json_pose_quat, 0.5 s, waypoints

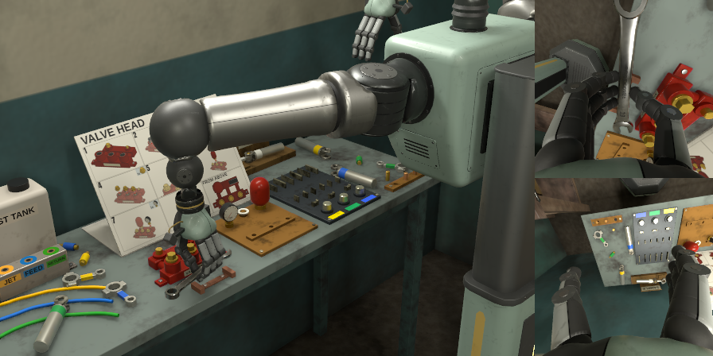R 477 -240 396, 0 0 -100, 0 100 0, 126, tips 0 -75 145, 23 74 147, 0 74 147, -23 74 147. L 384 428 50, -8 -2 -100, 95 31 -9, 13, tips 0 16 144, 23 -15 146, 0 -15 147, -23 -14 147. Base. Camera -693 1105 873, 70 -57 -43, -64 -77 -3
{"right": {"position": [0.477, -0.240, 0.396], "rotation": [0.001, 0.000, -1.000, 0.001], "gripper": 0.126, "thumb": [0.000, -0.075, 0.145], "index": [0.023, 0.074, 0.147], "middle": [0.000, 0.074, 0.147], "ring": [-0.023, 0.074, 0.147]}, "left": {"position": [0.384, 0.428, 0.050], "rotation": [0.028, -0.587, -0.808, 0.034], "gripper": 0.013, "thumb": [0.000, 0.016, 0.144], "index": [0.023, -0.015, 0.146], "middle": [0.000, -0.015, 0.147], "ring": [-0.023, -0.014, 0.147]}, "base": [0.000, 0.000, 0.000]}

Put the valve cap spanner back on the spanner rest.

{"right": {"position": [0.476, -0.240, 0.396]}, "left": {"position": [0.394, 0.390, 0.019], "rotation": [0.031, -0.695, -0.718, 0.030], "gripper": 0.000, "thumb": [0.000, 0.001, 0.137], "index": [0.023, -0.005, 0.143], "middle": [0.000, -0.003, 0.142], "ring": [-0.023, -0.005, 0.143]}}
